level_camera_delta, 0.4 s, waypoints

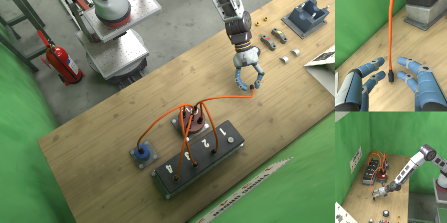R 332 860 429, 31 65 -70, -91 41 -3, 28, tips 19 -22 146, 18 22 147, -18 22 146, -18 -22 147. Base. Camera 926, -2 94 34, 100 2 0

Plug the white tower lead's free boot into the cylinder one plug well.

R507512487503497498490t500505500i500495500m500496500r500505500 B500500500
